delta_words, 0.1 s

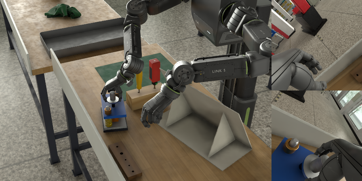R -110 981 1375, 2 100 0, -99 2 11, 48, tips 12 9 104, 20 69 105, 6 69 105, -8 34 52, -18 33 47. L 51 797 984, 0 100 0, 92 0 40, 24, tips 13 -21 105, 20 -58 106, 5 -58 105, -9 -34 55, -19 -34 49. Base. Camera 1093, 0 56 83, 100 1 0

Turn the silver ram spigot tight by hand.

R up 1 tipaway 1 cw 15 tipleft 1 open 2t500500500i500503500m500503500r500500501l500500501 L right 0 tipaway 0 open 1t499500500i500500500r500500500l500500500 B500500500
